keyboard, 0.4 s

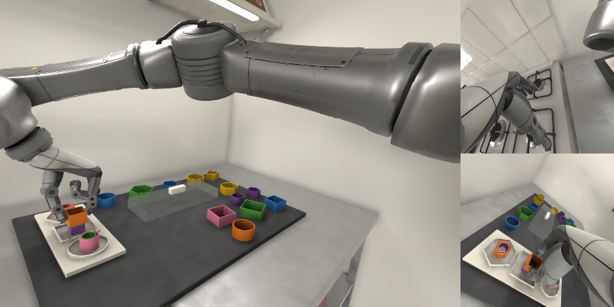R -290 251 446, -1 100 0, 69 1 73, 16, tips 15 28 134, 16 71 135, 7 48 68, -12 47 60. L -363 65 123, 0 100 0, 95 0 -30, 104, tips 9 10 133, 25 -112 135, 7 -113 135, -11 -113 131. Base. Camera 320, 2 23 97, 100 -9 0

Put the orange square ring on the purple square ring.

R> a1 f16 x15
